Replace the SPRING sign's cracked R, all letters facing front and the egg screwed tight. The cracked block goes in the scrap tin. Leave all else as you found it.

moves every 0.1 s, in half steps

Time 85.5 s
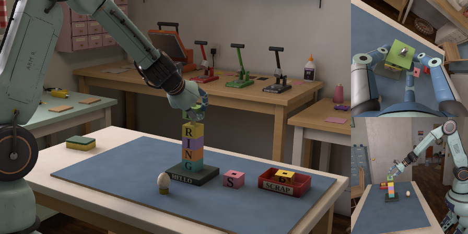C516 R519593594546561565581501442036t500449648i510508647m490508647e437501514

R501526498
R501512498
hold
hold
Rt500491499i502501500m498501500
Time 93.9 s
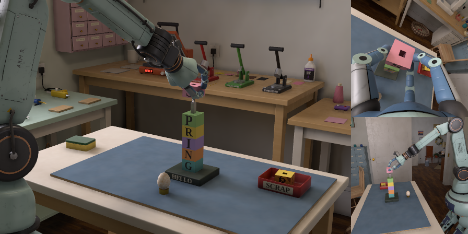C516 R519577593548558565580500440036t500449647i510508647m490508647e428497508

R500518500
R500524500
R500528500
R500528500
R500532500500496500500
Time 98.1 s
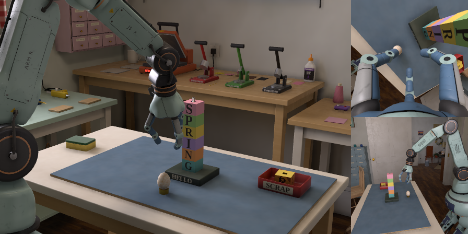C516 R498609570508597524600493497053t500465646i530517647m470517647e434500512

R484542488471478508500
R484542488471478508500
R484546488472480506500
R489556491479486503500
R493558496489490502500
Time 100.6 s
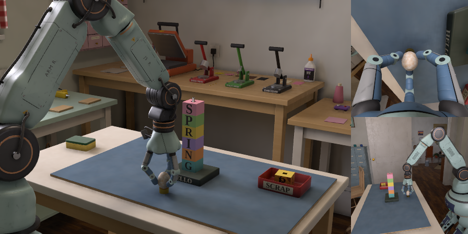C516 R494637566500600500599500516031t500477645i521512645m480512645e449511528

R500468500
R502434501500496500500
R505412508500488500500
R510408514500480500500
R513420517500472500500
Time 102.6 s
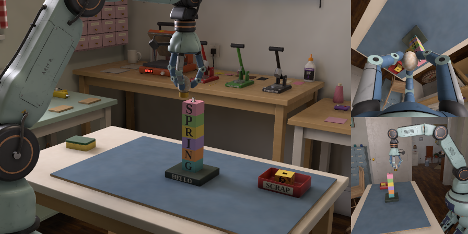C516 R509571588500600500526500597031t500477645i521511645m480511645e446509527

R527478539500466500500
R530496543500466500500
R527514539500472500500
R519524529501480498500
R509518515501488498500
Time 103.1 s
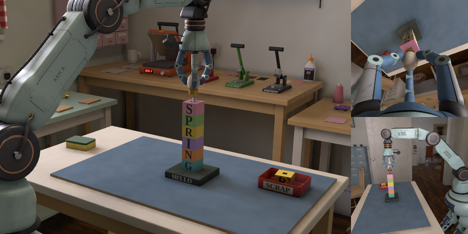C516 R516572597500600500500500600031t500477645i521511645m480512645e455519536

R501506506
hold
hold
R501500498
R501502498
R500508500
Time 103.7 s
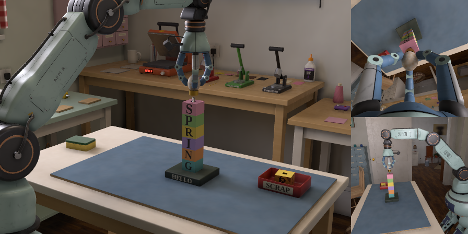C516 R516573597500600500500500600031t500477645i521511645m480511645e455520536

R500512500
R500510500
R500506500
hold
hold
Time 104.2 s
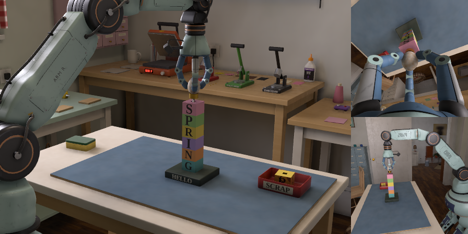C516 R516575597500600500500500600031t500477645i521511645m480511645e455519536

hold
R500502500
R500506500
R500506500
R500506500500508500500
R500504500500546500500
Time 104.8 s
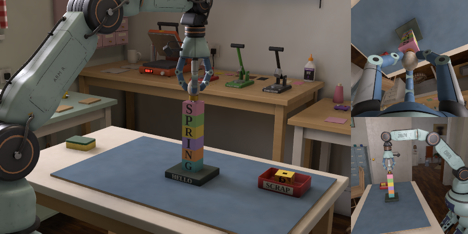C516 R516576597500600500502500600031t500477645i521511645m480511645e455519536

R500500500500586500500
R500498500500602500500
R500500500500608500500m522487488
R500500500500608500500
R500500500500606500500
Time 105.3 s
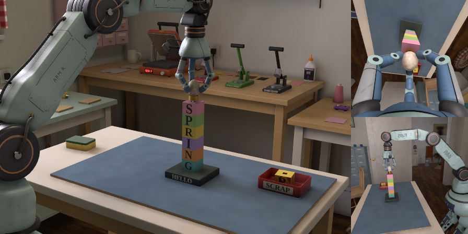C516 R515576597500600500587500549031t500477645i521511645m480511645e455519536

R500500500500608500500
R500500500500608500500
R502498501500606500500
R502498501500608500500
R501500498500608500500
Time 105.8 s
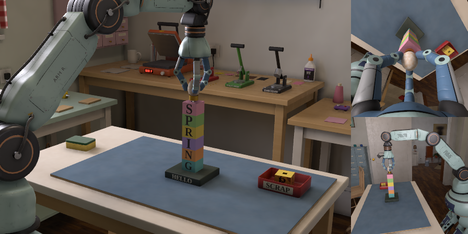C516 R515576597500600500592500460031t500477645i521511645m480511645e455519536

R501500498500608500500
R500500500498606499500
R500500500498606499500
R501500498500606500500
R501500498500608500500
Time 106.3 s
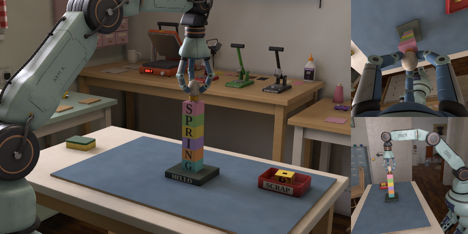C516 R515576597500600500503500400031t500477645i521511645m480511645e455519536

R500500500498608499500
R500500500498600499500
R501500498500560500500
hold
R501498498500504500500
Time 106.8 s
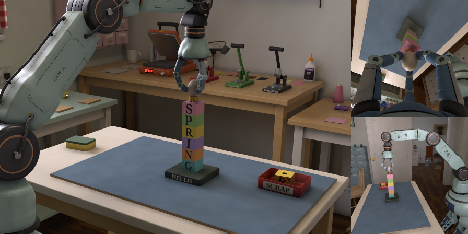C516 R515577597500600500447500415031t500477645i521511645m479511645e454519536

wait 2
Rt500515493i482489491m518490491
Rt500505498i494496498m506496498
Rt500499500i501500500m499500500
Rt500497500i503501500m498502500
Rt500496500i503502500m497502500
hold
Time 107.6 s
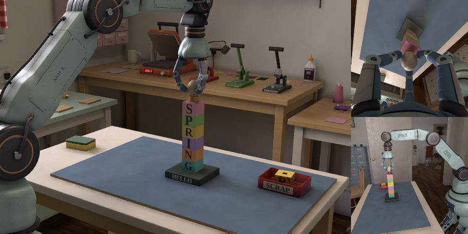C516 R516576597500600500447500415039t500472646i524513646m476513646e454519536

Rt500499500
Rt500499500i501501500m499501500
R500500500500492500500t500499500i502501500m498501500
R500500500500454500500t500498500m498502500
R500500500500412500500i502501500
R500500500500394500500t500499501
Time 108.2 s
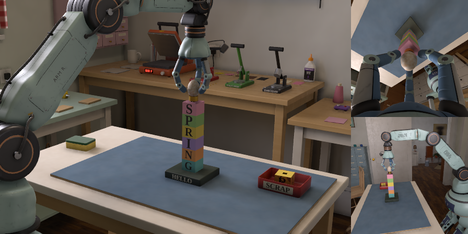C516 R516576597500600500468500405044t500470646i526515646m474515646e455519536

R500500500500390500500t500499501
R500500500500390500500
R500500500500392500500
R500500500502392501500i500500501
R500500500502390501500
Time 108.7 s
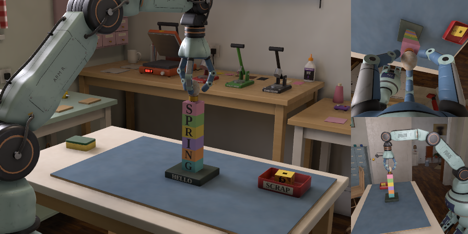C516 R516576597500600500574500432046t500469647i527515646m473515646e455519536

R500500500500392500500
R500500500500390500500
R500500500500390500500
R500500500500392500500
R500500500500392500500
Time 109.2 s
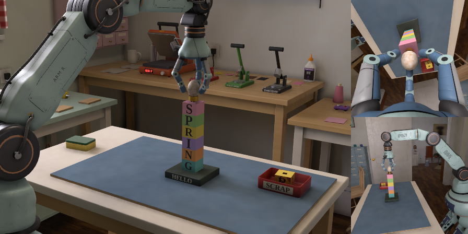C516 R516576597500600500596500529046t500469647i527515647m473516646e454519536

R500500500500390500500
R500500500500390500500
R500500500500392500500
R500498500500392500500
R500498500500390500500
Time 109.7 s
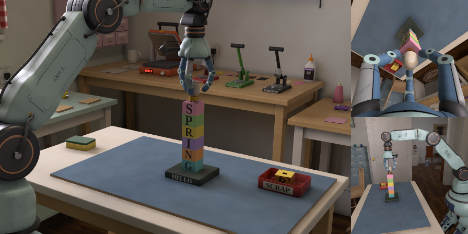C516 R516576597500600500523500597046t500469647i527515647m473516646e454519536

R500500500500390500500
R500500500500390500500
R500500500500392500500
R500500500500392500500
R500500500500390500500
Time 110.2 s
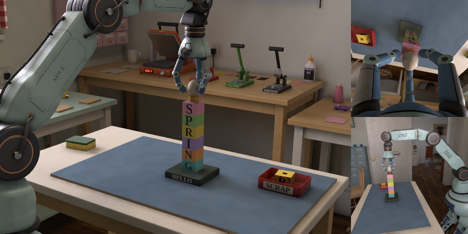C516 R516576597500600500428500569046t500469647i527515647m473516646e454519536

R500500500500390500500
R500500500500392500500
R500500500500390500500
R500500500500392500500
R500500500500398500500
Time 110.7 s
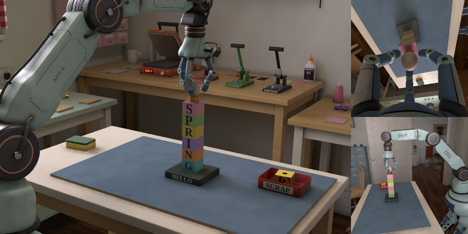C516 R516576597500600500404500472046t500469647i527515647m473516646e455519536

R499500502500438500500
R499500502500480500500
R500500500
R501500498500500500500
hold
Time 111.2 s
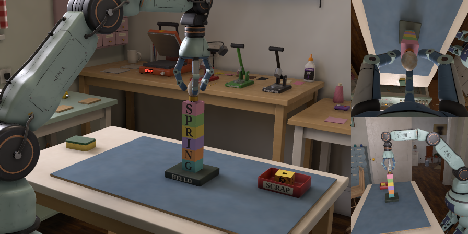C516 R516576597500600500415500447046t500469647i527515647m473516646e455519536

Rt500506500i494497500m504497501
Rt500503499i496498499m502499500
Rt500509497i488493495m511494496
Rt500505500i495497500m505497500
Rt500500501i501501501m499501501
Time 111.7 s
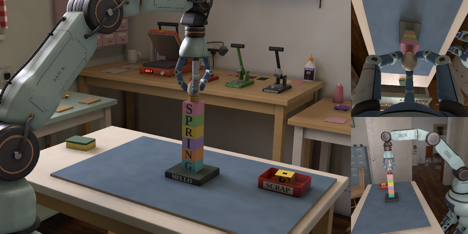C516 R516576597500600500415500447034t500475646i521512646m477513646e455519536

Rt500505498i492496497m509495497
Rt500514493i481490489m520489489
Rt500520490i475486484m526485484
R500500500500508500500t500518491i476486485
R500498500500546500500i476487486m524486486
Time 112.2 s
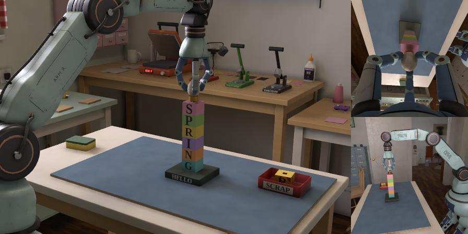C516 R516577597500600500414500449031t500477645i520511645m479513645e455519536

R500498500500586500500
R500498500500604500500
R500498500500610500500t500517492m524485486
R502498501500608500500
R502498501500610500500
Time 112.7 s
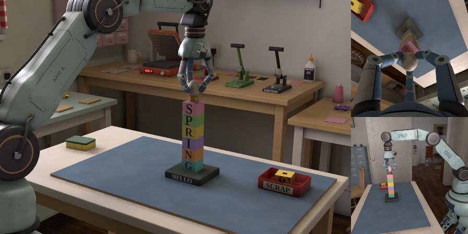C516 R515577597500600500408500539031t500477645i520511645m479513645e455519536

R502498501500610500500
R502498501498608499500
R502498501498608499500
R502498501500610500500
R503498499500610500500
